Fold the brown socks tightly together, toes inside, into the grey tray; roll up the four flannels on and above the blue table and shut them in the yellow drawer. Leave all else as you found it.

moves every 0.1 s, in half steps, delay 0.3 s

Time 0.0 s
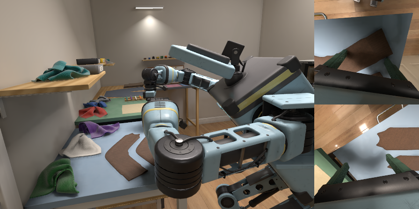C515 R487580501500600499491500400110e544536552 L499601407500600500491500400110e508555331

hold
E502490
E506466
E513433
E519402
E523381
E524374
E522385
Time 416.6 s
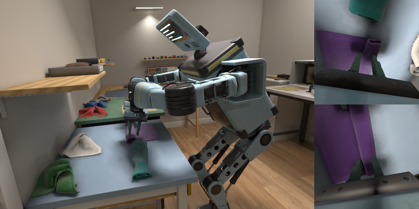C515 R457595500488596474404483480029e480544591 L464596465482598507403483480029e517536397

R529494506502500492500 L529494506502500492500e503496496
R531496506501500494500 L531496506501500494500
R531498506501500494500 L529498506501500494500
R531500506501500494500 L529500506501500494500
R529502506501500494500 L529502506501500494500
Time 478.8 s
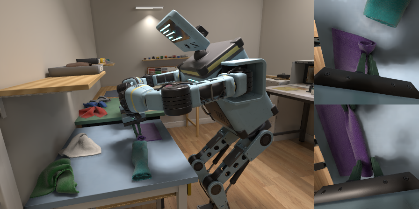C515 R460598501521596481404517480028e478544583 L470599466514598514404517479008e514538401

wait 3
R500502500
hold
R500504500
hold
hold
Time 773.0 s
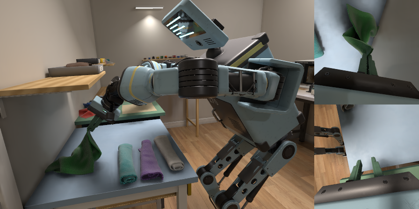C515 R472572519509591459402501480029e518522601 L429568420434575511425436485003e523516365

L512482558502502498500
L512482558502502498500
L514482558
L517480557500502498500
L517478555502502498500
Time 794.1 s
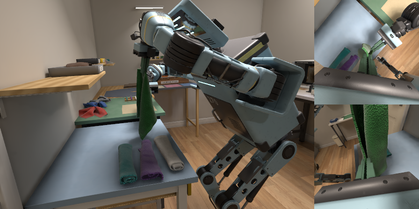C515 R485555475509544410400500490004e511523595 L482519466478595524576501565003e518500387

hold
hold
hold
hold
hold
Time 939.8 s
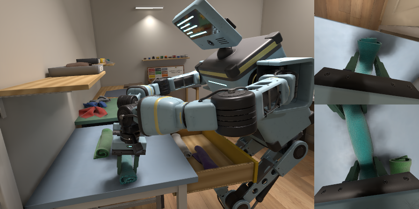C515 R460601422491595470403484480041e501544507 L468601391484599500403485480042e543536353

R500500500500500500490
R500502500500500500497
R500502500500500500503
R500500500500500500490 L500502500500500500491
R500500500500500500490
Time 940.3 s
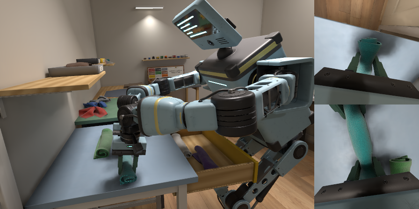C515 R460601422491595470403484480038e501544507 L468601391484599500403484480038e543536353

R500502500 L500502498500500500503
R500502500500500500504
hold
R500500500500500500490 L500500500500502500490
R500502502500500500490 L500500500500500500490
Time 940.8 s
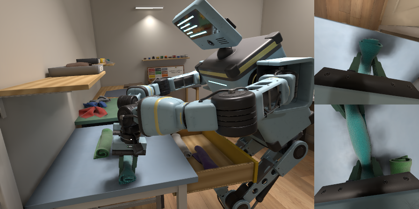C515 R461601422491595470403484480033e501544507 L468601391484599500403484480032e543536353

hold
L498502500500500500503
R498502500502500500494 L498502500500502500495
L500502500500500500490
R500502500500500500500 L500502500498500500490
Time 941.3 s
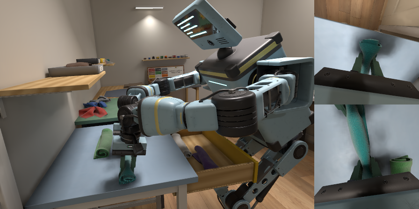C515 R461601422491595470403484480024e501544508 L468601391484599500403484480026e543536353

hold
L500504500500500500504
R500502500500500500496
L500504498500500500493
hold
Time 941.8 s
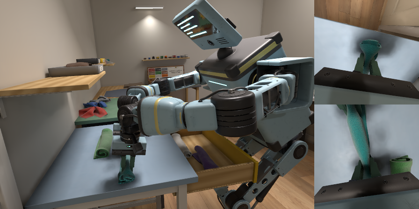C515 R461601422491595470403484480019e501544507 L468601391484599500403484480021e543536353

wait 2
R498502500500500500496
R498502500500500500509 L500502500500500500509
hold
L498502498500500500507
hold
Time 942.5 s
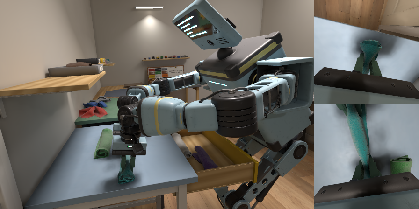C515 R461601422491595470403484480018e501544507 L468601391484599500403484480019e543536353

R500500500 L500500500
hold
R500494500 L500494500
R500484500 L502484500
R506470501 L506472501
R515462505 L513464505
R524464511500502500500 L524466511
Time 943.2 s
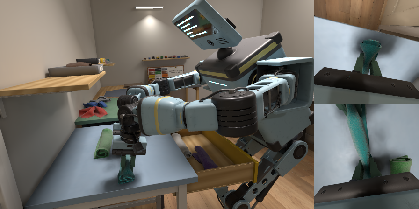C515 R461600422491595470403484480018e501544508 L468600391484599500403484480018e543536353

R536474515 L536476515
R539482520 L541484520
R540488522 L542488523
R542492523 L540490524e513488488
R542496523 L540494524
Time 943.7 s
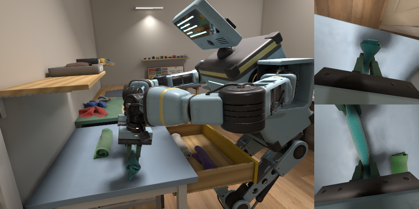C515 R468592425490595470403484480018e498539515 L475592394483599500403484480018e547532349

R542498525 L542498525
R542500525 L542500525
R542500527 L542500525
R542500527 L542500527
R542502527 L541500529
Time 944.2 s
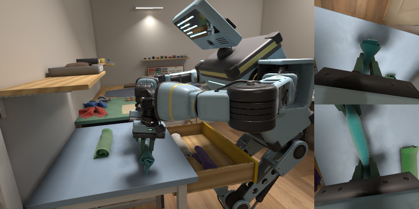C515 R478590431490595470403484480018e497539524 L486590401483599500403484480018e549531347

R539502528 L539500528
R539502528 L539502528e500492500
R539500528 L539502528e497494504
R541500529 L539500528e498500502
R540502526 L539502528e495502505
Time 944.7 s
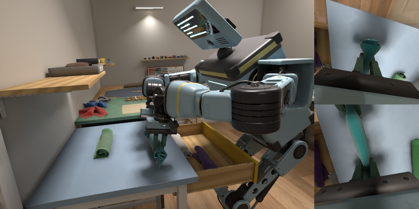C515 R489590439491595470403484480018e496539532 L497590408484599500403484480018e551531345

R542504527 L542502527e498500502
R542502525 L542502527
R542502523 L544504525
R542504523500500502500 L542504525
R542506523 L542506523
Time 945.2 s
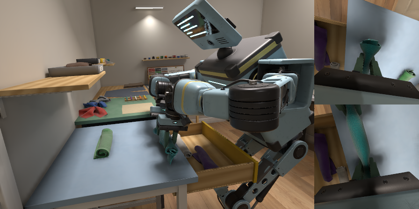C515 R501591447491595470403484480018e497540540 L508591415483599500403484480018e550530346

R542508523 L542508523500500500500
R541510520e500498510 L543510521500500502500
R541512520e500502508 L543512521e493504507
R542516517500500502500 L541518519e490506510
R538524512499500504500 L536522513500500502500
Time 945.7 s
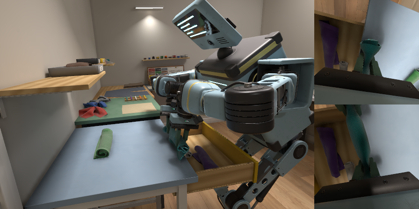C515 R512592453490595470403483480018e497541544 L519592422483599500403483480018e549532347

R533532507499500504500 L533532509499500504500
R525538505499500504500 L525538505499500506500
R518542504499500506500 L518544504499500506500
R512546502498498508500 L512546502499500506500
R504548499498500510500 L504546499498500510500
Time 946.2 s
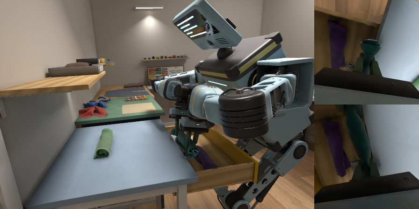C515 R523600456487594469404480481018e498546544 L530600426480598499404480480018e546537350

R498548498498500512500 L499548496497500514500
R495546493497500514500e506526489 L497548493497500514500
R494546491497500514500e505522485 L496546491497500514500
R494538491498500512500e507522487 L496538491498500512500
R495530493498500508500 L498528491498500508500
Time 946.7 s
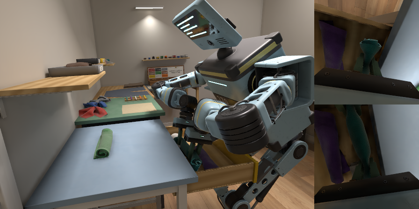C515 R524611456479592467406472481017e500553543 L531612426472596498406472480018e547545351

R497516495 L499516494499500504500
R500506498500500502500
hold
hold
hold
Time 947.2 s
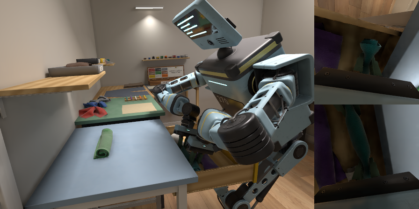C515 R523619454472590466409464481017e501559540 L531619424465593496409464481018e549551350

R498504498 L498504498500500502500
R495508497500500502500 L496508497499500504500
R493512494499500506500 L495512495499500506500
R493514494499500506500 L493514494499502506500
R495516495499500506500 L493516494499502506500e500502500
R495516495499500506500 L495516495498500508500
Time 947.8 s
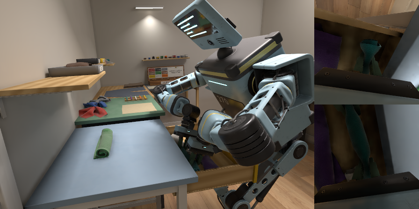C515 R522621454470589466409462481017e502560540 L530621423462592496409462481018e550552350

R495516497498500508500 L495516497498500508500
R495518497498500508500 L496518497499500506500
R495518497 L498518498499500506500
R496516499499500504500 L500518500
R496514501 L500514500500500502500
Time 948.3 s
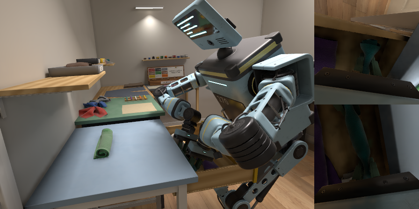C515 R521626452465587465412456482017e503563538 L529626422457590495412457482018e550555350

R498512500 L500510500500500502500
R498506500
R498504500500500500500 L498502500
hold
hold
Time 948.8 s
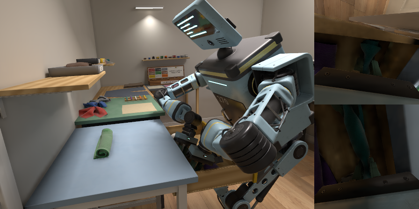C515 R520628452463586464413455482017e503565538 L529629422455589495413454482018e551557351

hold
L500500500
L500500500500500500510
R500500500 L502498498498500500500
R502498500500500498508 L502496498498500498500
R502496500 L502496500500500498496
R502496500500500498507 L500496500500500498504
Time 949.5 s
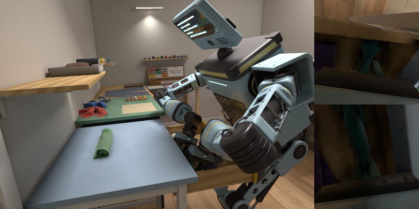C515 R520628452463586464413454482017e504565538 L529629422455589494413454482028e551557351

L502498500500500498500
R502498500500500498506 L502498500500500498511
L500498500500500498500
R502500500500500500506 L500498500500500498506
R502498498500500500500 L502500500501498496500
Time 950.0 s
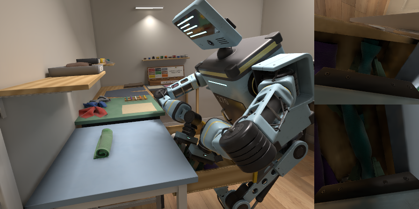C515 R521628452464586465412456482037e503565538 L529628422456590494412456482037e551556351

R504500499500500498506 L502498500501500496507
L500498500500500498500
R504500501500500498506 L500498500500500498506
L502498500
R504500501500500498506 L500496500500500498506
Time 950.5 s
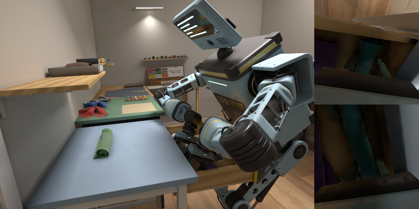C515 R521627452464587465412456482049e503565538 L529627422459591495411458482051e551556351

R504498499 L500496500
R508496500501500496504 L502494500500500498504
R512490502501500494500 L507490504501500496500
R514482503501500494500 L509484504501500494500
R517478506501500494500e495486497 L513480507501500494500
